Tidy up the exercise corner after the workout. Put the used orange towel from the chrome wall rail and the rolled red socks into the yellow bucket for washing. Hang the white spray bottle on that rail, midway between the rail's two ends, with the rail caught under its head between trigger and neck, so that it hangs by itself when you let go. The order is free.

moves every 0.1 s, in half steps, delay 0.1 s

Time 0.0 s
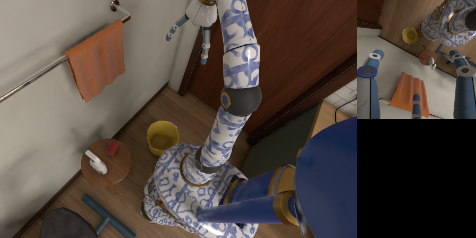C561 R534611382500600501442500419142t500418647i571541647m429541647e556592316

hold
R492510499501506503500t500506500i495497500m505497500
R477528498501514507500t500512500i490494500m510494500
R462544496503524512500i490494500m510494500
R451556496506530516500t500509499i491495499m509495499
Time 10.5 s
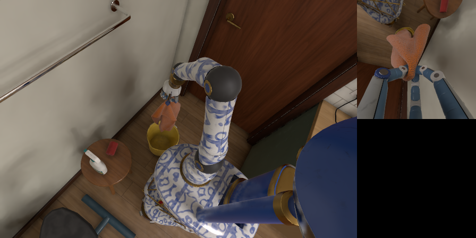C561 R528717395492598516428483568004t500481645i506499647m495499647e547596328

R524600526502500496500
R524600526
R522600525
R522600525503500499500
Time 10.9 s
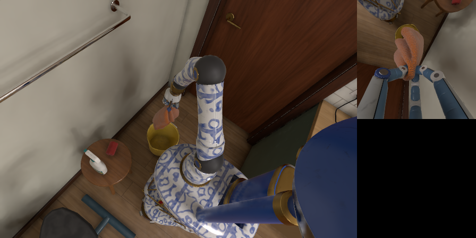C561 R534739401494599516428485567004t500481645i506499647m495499647e543606347

R522602525503498499500
R522602525503498499500
R523602528
R521602527503500499500
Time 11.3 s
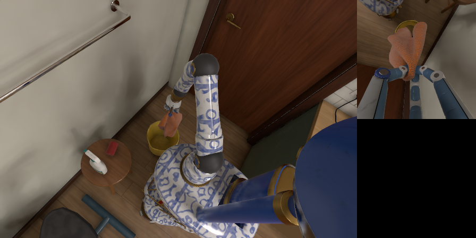C561 R539762406496599516427486567004t500481645i506499647m495499647e546622365

R521600527
R522600525503500499500
R519604522
R513604519503500499500
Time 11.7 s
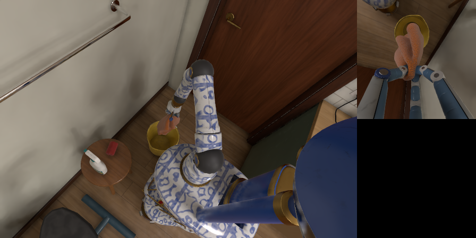C561 R544785411497599517426486566004t500481645i506499647m495499647e550642378

R511606514
R507608510
R502608505
R499606502
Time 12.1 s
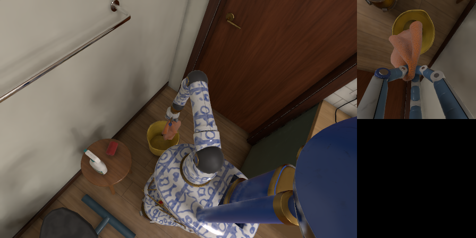C561 R547805414497599517426487566004t500481645i506499647m495499647e552664384

R499590502
R499570502
R499538502
hold
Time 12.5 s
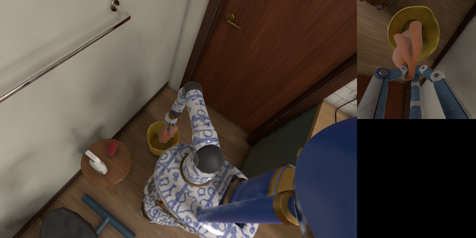C561 R547826414497599517426487566004t500481645i506499647m495499647e552684384

hold
hold
hold
hold
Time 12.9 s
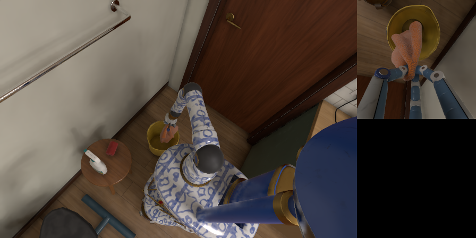C561 R547827414497598518426486566004t500481645i506499647m495499647e552686384

hold
R500504500
R500512500e498512499
R500520500e497520501
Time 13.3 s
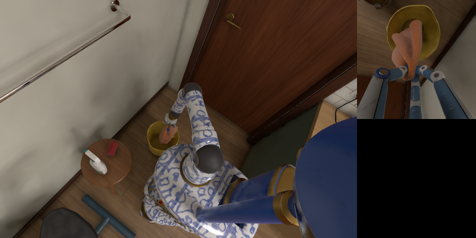C561 R547827414497598518426486566004t500481645i506499647m495499647e553686384

R500528500e497528501
R500534500e500536500
R500542500e501542498
R500548500e499548497
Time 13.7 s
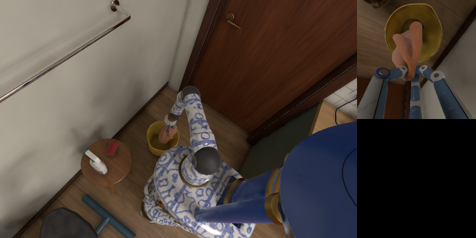C561 R547834414497598518426486566004t500481645i506499647m495499647e552693384

R500542500e498544499
R500536500e500536500
R500536500e500536500
R500536500e500536500
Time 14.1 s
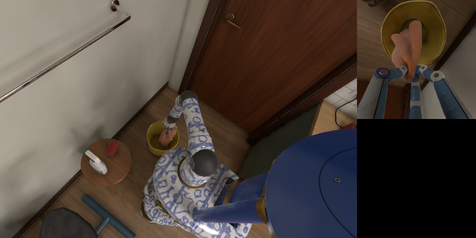C561 R547844414497598518426486566004t500481645i506499647m495499647e552702384

R500532500e497534501
R500536500e500536500
R500538500e500538500
R500536500e500536500
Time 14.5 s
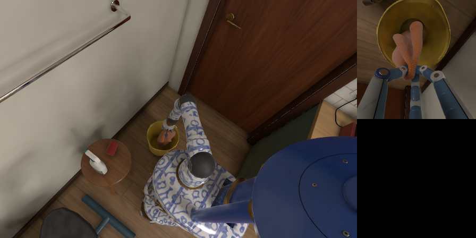C561 R547852414497598518426486566004t500481645i506499647m495499647e552711384

R501536498e500536500
R500536500e500536500
R500536500e500536500
R500536500e500536500
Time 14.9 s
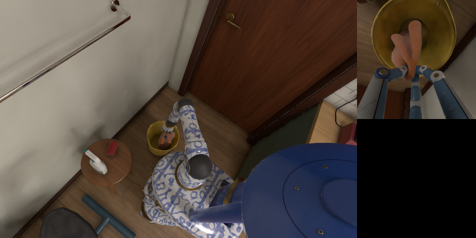C561 R547859414497598518426486566004t500481645i506499647m495499647e552719384

R500536500e500536500
R500536500e500536500
R500536500e498536499
R500534500e498534499
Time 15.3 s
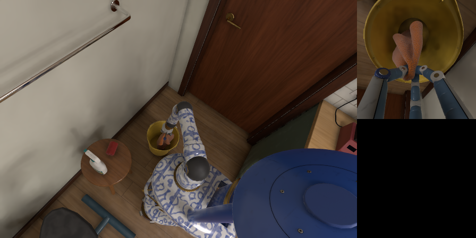C561 R547869414497598518426486566004t500481645i506499647m495499647e552727384

R500530500e500530500
R500528500e499528502
R500536500e500536500
R500534500e500536500
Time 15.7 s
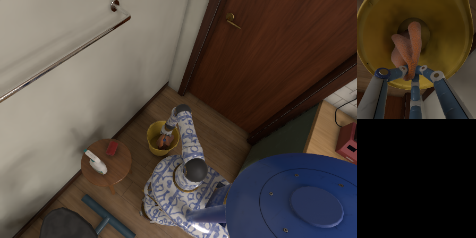C561 R547876414497598518426486566004t500481645i506499647m495499647e552734384

R500532500e500532500
R500534500e500534500
R500536500e500536500
R500534500e500536500
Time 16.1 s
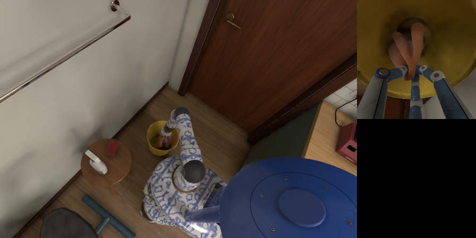C561 R547884414497598518426486566004t500481645i506499647m495499647e552742384

R501532498e500532500
R500532500e498532499
R500530500e497530501
R500534500e499534502
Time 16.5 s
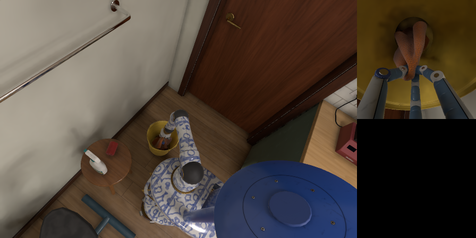C561 R547891414497598518426486566004t500481645i506499647m495499647e552750384

R500534500e501534503
R500528500e501528503
R500520500e497522501
R500512500e500514500
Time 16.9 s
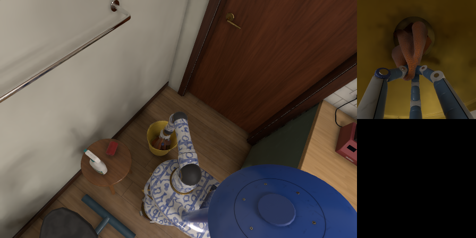C561 R547897414497598518426486566004t500481645i506499647m495499647e552757384

Re500508500
hold
hold
hold
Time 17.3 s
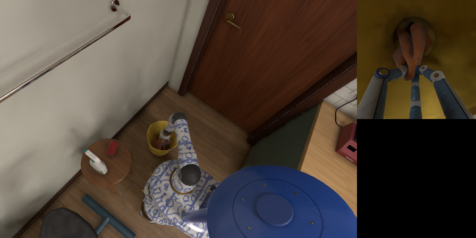C561 R547899414497598518426486566004t500481645i506499647m495499647e552758384

hold
hold
Rt500510496i480493487m519493487
Rt500491502i504506500m495506500
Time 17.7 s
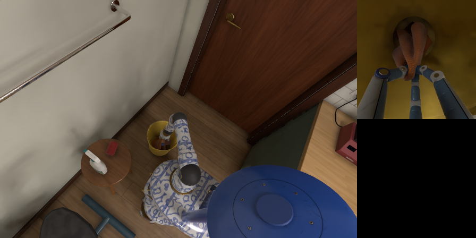C561 R547899414497598518426486566004t500481645i506499647m495499647e552758384

Rt500465504i538526504m461526504
Rt500458503i550533502m449533502
Rt500463500
Rt500476497i530518495m470518495
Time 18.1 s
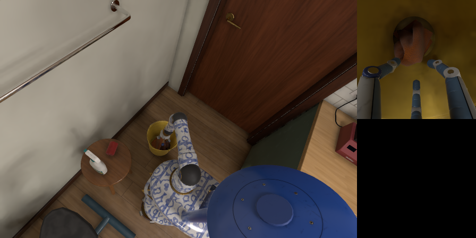C561 R547899414497598518426486566081t500447649i540523651m460523651e552758384

hold
hold
hold
hold
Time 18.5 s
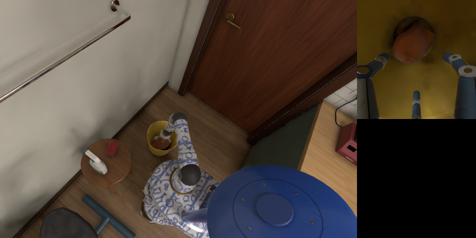C561 R547899414497598518426486566124t500430647i560535647m440535647e552758384

hold
hold
R500490500
R500464500
R500436500
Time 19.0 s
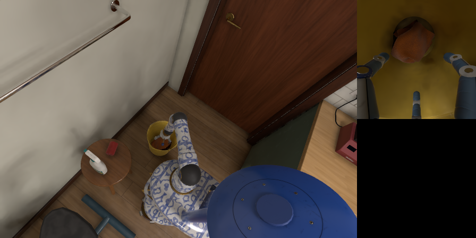C561 R547898414497598518426486566125t500429647i561535646m439535646e552757384

R499412502
R497400501498500499500
R495396498
R488396492497504501500
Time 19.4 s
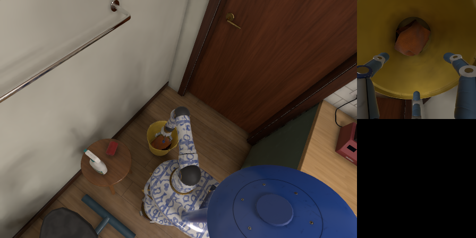C561 R546880414497598518426486566125t500429647i561535646m439535646e552740384

R476402485496508500500
R461408478496512500500
R446416469495518502500
R435430460492522503500
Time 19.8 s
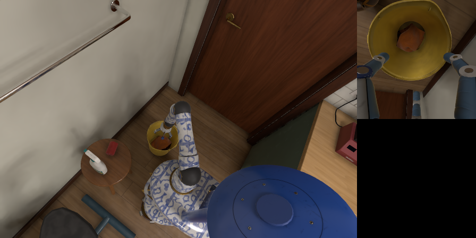C561 R541858411498599517430486570125t500429647i561535646m439535646e547719379

R426442454492524503500
R421450452491526505500
R420454449491526505500
R420454449492526503500
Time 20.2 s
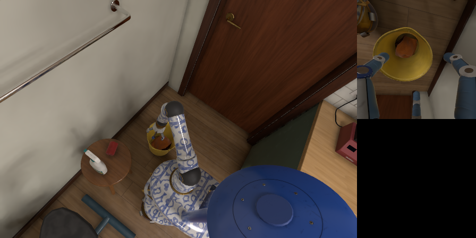C561 R526845401497599513444488582125t500429647i561535646m439536646e533706368

R419454451492526503500
R419456451491526505500
R419456451491526505500
R419456451492526503500
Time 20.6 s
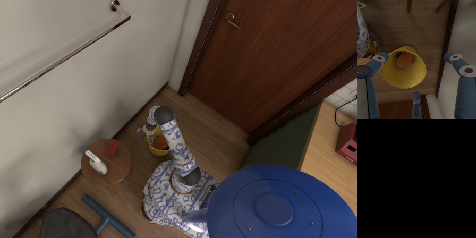C561 R510836392496600508460491591125t500429647i561535646m439536646e520698355

R419456451492526503500e451480423
R421456452492526503500e459482425
R421456452494526504500e468484429
R420456449494526504500
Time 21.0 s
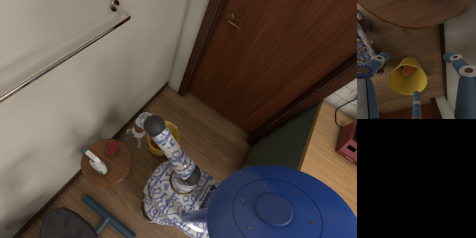C561 R492826380494600504480495598125t500429647i561535646m439536646e509693338

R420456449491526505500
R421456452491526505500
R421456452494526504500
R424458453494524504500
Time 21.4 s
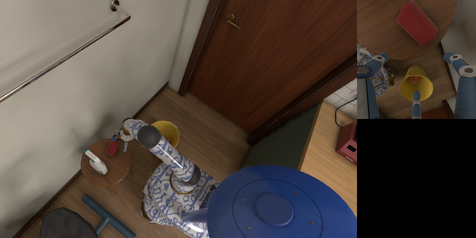C561 R471815368490600499503501600125t500429647i561535646m439536646e505690324

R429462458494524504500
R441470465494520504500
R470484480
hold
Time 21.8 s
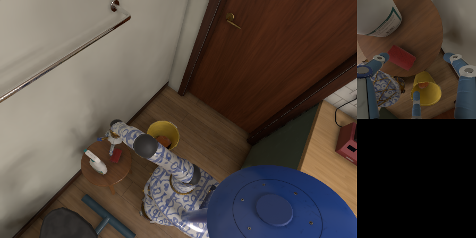C561 R457807359488599497519505598125t500429647i561535646m439536646e502690315

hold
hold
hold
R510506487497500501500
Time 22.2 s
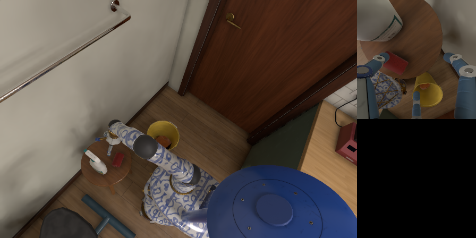C561 R455806358487599497521506598125t500429647i561535646m439536646e503689315

R519512471496500500500
R528516462494500499500
R532520457493500501500
R529518458493500501500
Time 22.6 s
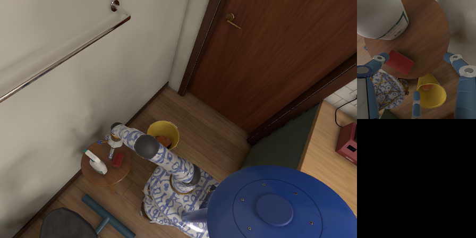C561 R459808353487599494521509597125t500429647i561535646m439536646e504688314

R523514469494500499500
R513508482
R505502494
hold
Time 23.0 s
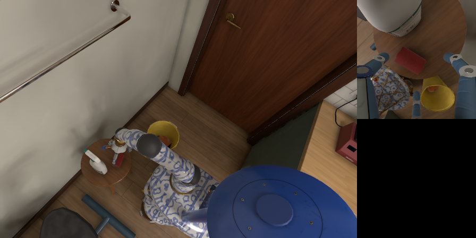C561 R464812346486599490521513597125t500429647i561535646m439536646e506686315

hold
R496524498t500505500i497498500m503498500
R492550494499500502500t500511500i492496500m508495500
R490564493t500514500i489494500m511493500
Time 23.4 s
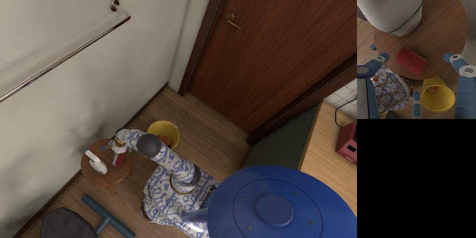C561 R463814345486599490521513597124t500430647i560535646m440535646e505687315

R492564494t500509500i489494500m511493500
R492560494t500505500i489494500m511494500e469542517
R495554496500500500500t500493500i489494500m511494500
R498540499t500497501i489494500m498501500
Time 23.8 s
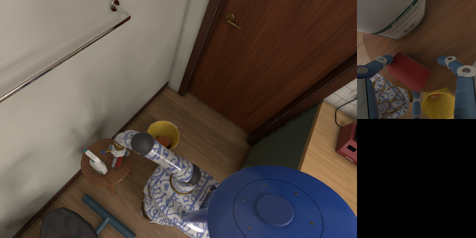C561 R461827343485598488521515597101t500436646i548528646m452528646e498696320

Ri490494500
Rt500497500i490494500
Rt500509500i498498500m504497500
Rt500516500i493496498m513492499
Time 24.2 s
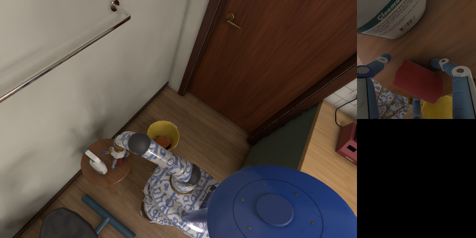C561 R461832343486598489521514597091t500433647i536521646m456526646e496699321

Rt500522499i487493496m520488497
Rt500519499i484491495m521488496
Rt500515498i483491495m518490496
Rt500512498i483492495m518492496
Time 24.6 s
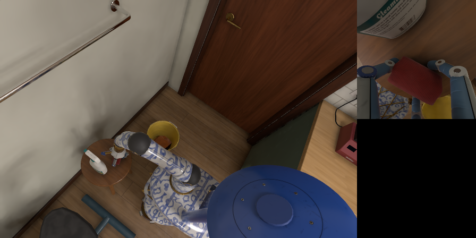C561 R461832343486598489521514597063t500453646i530516645m466518645e496699321

hold
hold
hold
hold
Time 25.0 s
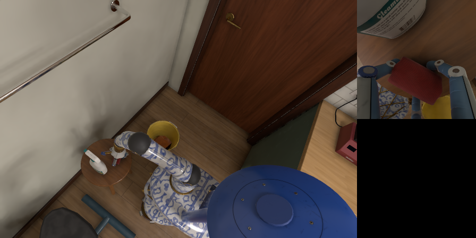C561 R461832343486598489521514597060t500455646i529516645m468517645e496699321

hold
hold
R500496500
R500480500
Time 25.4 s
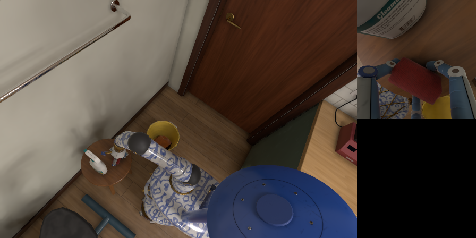C561 R461832343486598489521514597059t500455646i528516645m469517645e496699321

R502458501
R506440505i486491496m513492496
R511432509
R513438510
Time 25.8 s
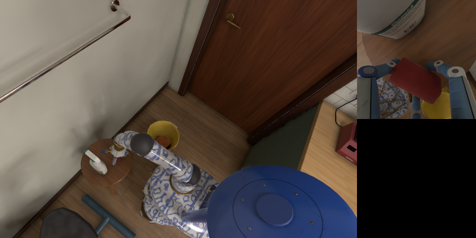C561 R461823344485598489521514597058t500455646i527516645m470517645e500693318

R511450509
R508474506
hold
R500500500
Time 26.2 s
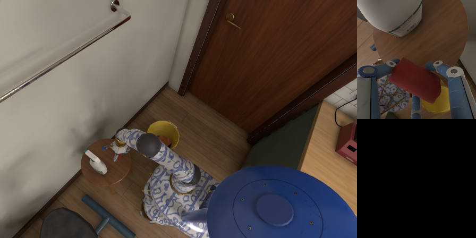C561 R464813345485598489521514597057t500454646i527515646m470516645e505687316

Rt500511499i488491495
R505500504
R529512524503506499500
R555524544505512498500
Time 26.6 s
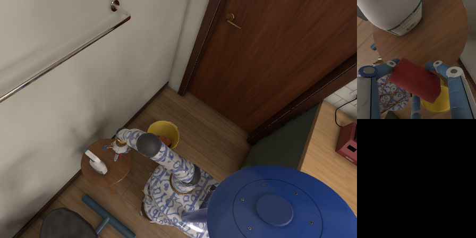C561 R465813346486598489521513597057t500454646i527515645m471516645e505687316

R570530555506512496500t500512498i489490495m511492496
R574530559506512496500
R578532561506514496500
R582534563508516497500
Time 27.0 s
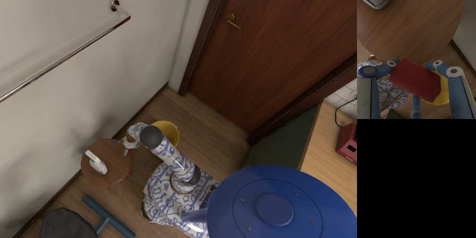C561 R481820359487599495531509595057t500454646i527514645m471515645e507688324

R579532564508514497500
R580532562506514496500e523518563
R578534561508516497500e528520565
R578534561508516497500e537520569
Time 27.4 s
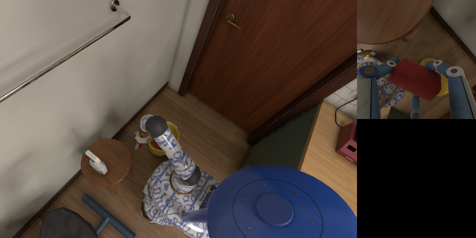C561 R498828373489599501542503591057t500454646i528514646m471515645e512691338

R579532564505514498500e545522570
R579532564507514499500i487490494m510493496e552524571
R577532563508514497500e557526569
R577532563508514497500e563528565
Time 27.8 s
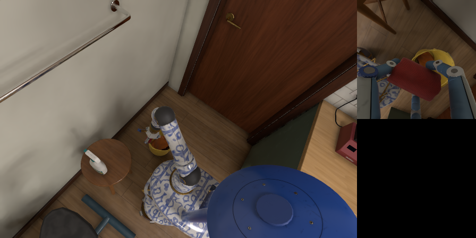C561 R516835387491599507552498586057t500454646i528514646m470514645e522696354

R577534563508514497500e567530561
R578534565508516497500e571532556
R577532563508514497500
R575536562508514497500
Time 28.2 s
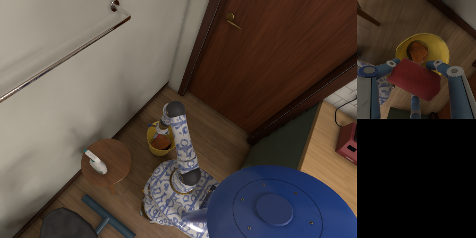C561 R534843401495599513561492579058t500454646i529514646m470514645e535703367

R561554551505512498500i487489494m512495497
R543572537504508500500
R522574521
R506562507502502501500
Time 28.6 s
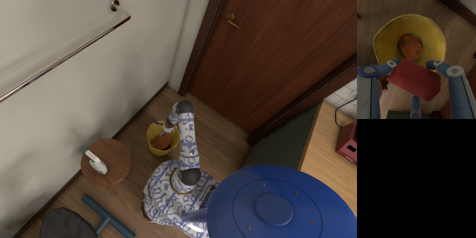C561 R546857411498599517566489574058t500454646i529514646m470514645e551715378

R497536501
hold
R498500499
hold
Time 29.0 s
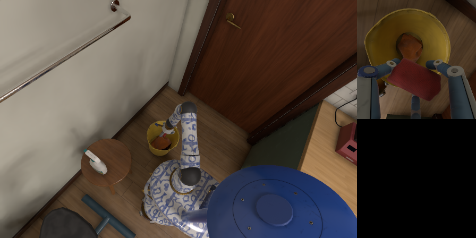C561 R546863411498599517567489574058t500454646i529514646m470514645e557723382

R500504500
R500524500
R499550502i485489493m510495497
R497574501
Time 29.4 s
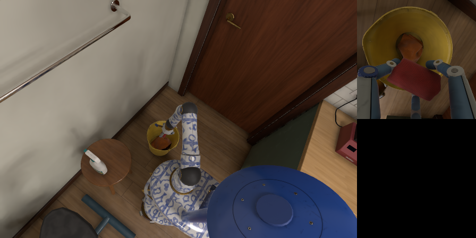C561 R546866411498599517567489574058t500454646i529514646m471514645e559726383

R497592501502500501500
R500598500e533604510
R500600500
R500602500
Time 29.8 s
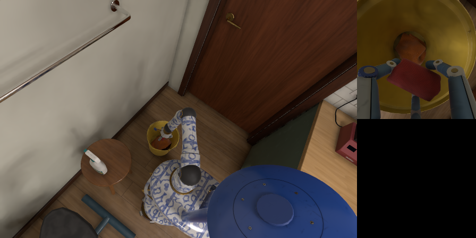C561 R546885411498599517567489574057t500454646i529513645m470514645e562745385

R500602500
R502596501e486596483
R500590500e479592478
R501578498e472580474
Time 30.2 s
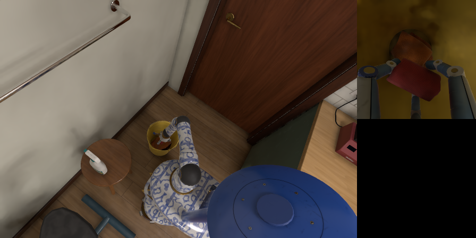C561 R546910411497599517566489574057t500454646i529513645m470514645e559767383

R500560500m510496498e468564475
R499534502e481538483
Re496512494
hold
